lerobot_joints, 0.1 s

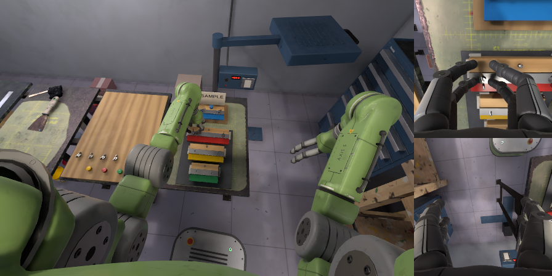R joints 18 -31 97 51 111 159 3, 434 -311 204, 0 0 -100, 0 100 0, 126, tips 18 -74 147, 18 74 147, -18 74 147, -18 -74 147. L joints -5 3 69 16 30 -99 128, 591 160 52, 10 0 -99, 5 -100 0, 19, tips 19 18 146, 18 -17 147, -18 -17 147, -18 17 147. Torso joints 747. Base. Camera 102 11 780, 52 9 -85, 17 -99 0
{"right_j1.pos": 17.8, "right_j2.pos": -31.4, "right_j3.pos": 96.5, "right_j4.pos": 51.5, "right_j5.pos": 110.8, "right_j6.pos": 158.5, "right_j7.pos": 2.9, "right_grip.pos": 100, "right_thumb_x.pos": 18.4, "right_thumb_y.pos": -73.8, "right_thumb_z.pos": 146.7, "right_index_x.pos": 18.4, "right_index_y.pos": 73.7, "right_index_z.pos": 146.7, "right_middle_x.pos": -18.4, "right_middle_y.pos": 73.7, "right_middle_z.pos": 146.7, "right_ring_x.pos": -18.4, "right_ring_y.pos": -73.7, "right_ring_z.pos": 146.7, "left_j1.pos": -4.6, "left_j2.pos": 3.3, "left_j3.pos": 68.8, "left_j4.pos": 16.2, "left_j5.pos": 29.6, "left_j6.pos": -98.9, "left_j7.pos": 127.7, "left_grip.pos": 15, "left_thumb_x.pos": 18.8, "left_thumb_y.pos": 17.5, "left_thumb_z.pos": 146.5, "left_index_x.pos": 18.4, "left_index_y.pos": -17.4, "left_index_z.pos": 146.8, "left_middle_x.pos": -18.4, "left_middle_y.pos": -17.2, "left_middle_z.pos": 146.6, "left_ring_x.pos": -18.4, "left_ring_y.pos": 17.3, "left_ring_z.pos": 146.9, "t1.pos": 747.5, "forward.pos": 0.0, "left.pos": 0.0, "turn_left.pos": 0.0}

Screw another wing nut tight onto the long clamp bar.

{"right_j1.pos": 17.8, "right_j2.pos": -31.3, "right_j3.pos": 96.5, "right_j4.pos": 51.5, "right_j5.pos": 110.7, "right_j6.pos": 158.5, "right_j7.pos": 2.9, "right_grip.pos": 100, "right_thumb_x.pos": 18.4, "right_thumb_y.pos": -73.8, "right_thumb_z.pos": 146.7, "right_index_x.pos": 18.4, "right_index_y.pos": 73.6, "right_index_z.pos": 146.7, "right_middle_x.pos": -18.4, "right_middle_y.pos": 73.6, "right_middle_z.pos": 146.7, "right_ring_x.pos": -18.4, "right_ring_y.pos": -73.6, "right_ring_z.pos": 146.7, "left_j1.pos": -4.7, "left_j2.pos": 3.3, "left_j3.pos": 68.7, "left_j4.pos": 16.3, "left_j5.pos": 29.3, "left_j6.pos": -98.9, "left_j7.pos": 129.0, "left_grip.pos": 15, "left_thumb_x.pos": 18.8, "left_thumb_y.pos": 17.6, "left_thumb_z.pos": 146.5, "left_index_x.pos": 18.4, "left_index_y.pos": -17.5, "left_index_z.pos": 146.8, "left_middle_x.pos": -18.4, "left_middle_y.pos": -17.4, "left_middle_z.pos": 146.4, "left_ring_x.pos": -18.4, "left_ring_y.pos": 17.2, "left_ring_z.pos": 146.9, "t1.pos": 747.4, "forward.pos": 0.1, "left.pos": 0.2, "turn_left.pos": 0.0}
